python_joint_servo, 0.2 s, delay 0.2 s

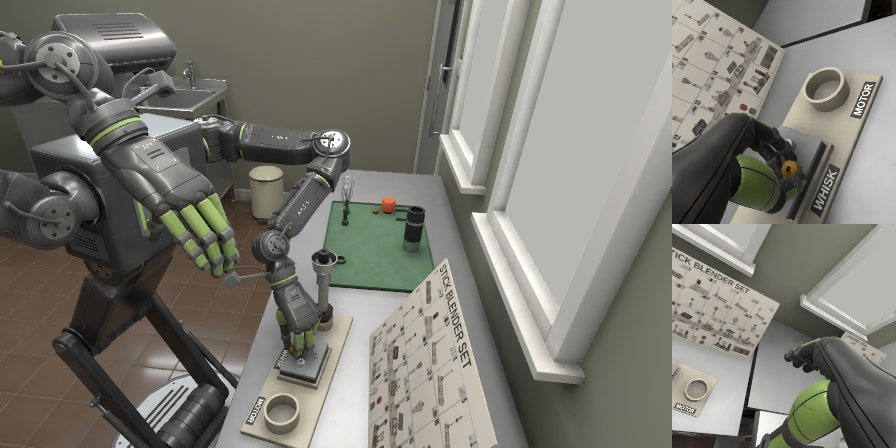R joints 3 137 28 116 120 -62 44, 392 -243 443, 0 0 -100, 100 0 0, 96, tips 15 -12 123, 21 106 124, 4 106 125, -13 107 122, -28 104 102. L joints 91 17 -117 114 38 -60 91, 416 -27 59, 1 1 -100, -89 46 0, 9, tips 25 -34 123, 24 -62 126, 5 -53 123, -10 -42 56, -22 -42 51. Torso joints 445. Base. Camera 709 -552 721, -32 80 -51, 92 39 3
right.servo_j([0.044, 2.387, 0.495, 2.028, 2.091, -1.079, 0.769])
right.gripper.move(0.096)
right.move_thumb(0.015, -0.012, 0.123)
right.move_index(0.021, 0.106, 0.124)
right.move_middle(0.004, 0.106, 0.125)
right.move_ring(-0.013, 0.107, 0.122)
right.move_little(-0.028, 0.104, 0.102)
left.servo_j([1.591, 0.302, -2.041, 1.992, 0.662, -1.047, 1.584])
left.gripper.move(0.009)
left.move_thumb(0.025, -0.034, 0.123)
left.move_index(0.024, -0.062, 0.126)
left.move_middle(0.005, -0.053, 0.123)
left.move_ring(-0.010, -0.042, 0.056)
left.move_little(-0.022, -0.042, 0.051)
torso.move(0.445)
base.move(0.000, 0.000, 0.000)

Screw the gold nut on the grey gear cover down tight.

right.servo_j([0.048, 2.386, 0.496, 2.028, 2.093, -1.083, 0.767])
left.servo_j([1.645, 0.345, -2.097, 1.975, 0.702, -0.778, 1.332])
left.gripper.move(0.000)
left.move_thumb(0.010, -0.050, 0.117)
left.move_index(0.022, -0.047, 0.121)
left.move_middle(0.006, -0.056, 0.124)
left.move_ring(-0.011, -0.043, 0.056)
